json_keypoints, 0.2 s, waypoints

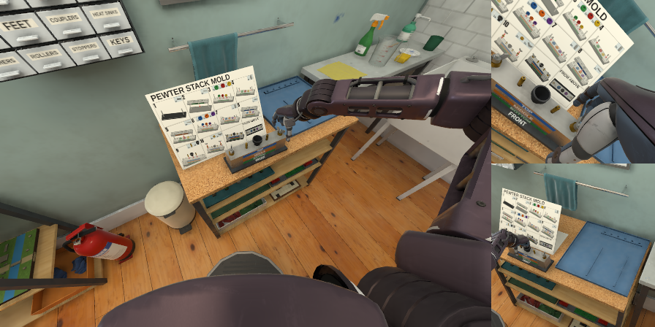R 533 -139 187, 0 -1 -100, 90 44 0, 48, tips 13 -3 105, 13 80 105, 5 37 62, -8 34 55, -18 33 50. Base. Camera 123 -5 583, 57 -2 -82, -3 -100 0
{"arm": {"points": [532.7, -137.9, 306.6, 502.5, -153.6, 186.6, 563.7, -123.4, 186.7], "thumb": [13.1, -2.5, 104.8], "index": [12.9, 80.1, 105.3], "middle": [5.4, 36.7, 62.0], "ring": [-8.3, 33.9, 55.3], "little": [-17.5, 33.1, 50.2]}, "base": [0.0, 0.0, 0.000]}

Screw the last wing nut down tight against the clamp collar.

{"done": true}
